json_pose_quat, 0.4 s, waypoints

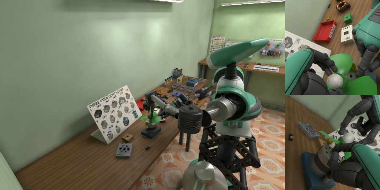R 429 117 899, 30 29 -91, 63 66 42, 0, tips 33 78 94, 29 110 122, 5 40 64, -10 37 58, -22 37 55. L 495 182 970, 1 0 -100, -55 83 0, 35, tips 15 -21 124, 24 -72 125, 6 -72 125, -10 -41 66, -21 -39 60. Base. Camera 112 1028 1578, 42 -79 -44, -89 -45 -4
{"right": {"position": [0.429, 0.117, 0.899], "rotation": [0.088, 0.365, 0.906, 0.196], "gripper": 0.000, "thumb": [0.033, 0.078, 0.094], "index": [0.029, 0.110, 0.122], "middle": [0.005, 0.040, 0.064], "ring": [-0.010, 0.037, 0.058], "little": [-0.022, 0.037, 0.055]}, "left": {"position": [0.495, 0.182, 0.970], "rotation": [0.003, -0.288, 0.958, -0.001], "gripper": 0.035, "thumb": [0.015, -0.021, 0.124], "index": [0.024, -0.072, 0.125], "middle": [0.006, -0.072, 0.125], "ring": [-0.010, -0.041, 0.066], "little": [-0.021, -0.039, 0.060]}, "base": [0.000, 0.000, 0.000]}

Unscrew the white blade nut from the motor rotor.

{"right": {"position": [0.428, 0.116, 0.898], "rotation": [0.087, 0.365, 0.905, 0.199]}, "left": {"rotation": [0.002, 0.129, 0.992, -0.001], "gripper": 0.036, "thumb": [0.015, -0.022, 0.124], "index": [0.024, -0.073, 0.126]}, "base": [0.000, 0.001, 0.000]}
